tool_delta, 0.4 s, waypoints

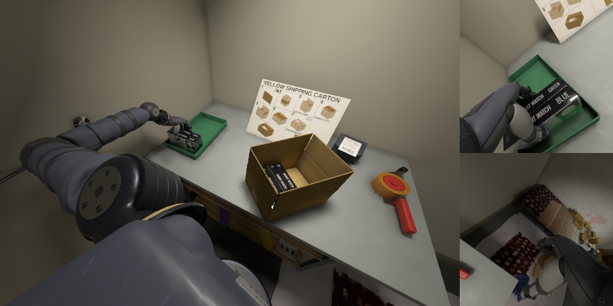R 660 328 6, -14 99 7, 90 15 -41, 90, tips 15 -6 124, 21 99 125, 4 99 125, -13 99 122, -28 100 105. L -234 531 597, 6 100 -4, -54 0 -84, 54, tips 15 -9 124, 21 -78 126, 4 -77 126, -13 -75 122, -28 -74 109. Base. Head 48 48. Camera 1388, 0 74 67, 100 0 0

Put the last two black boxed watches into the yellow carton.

R500500500t501501500m500500500r500500500l500500500 L500500494500500500485t498477497i500510499m500510498r501505499l499501500 B500500500
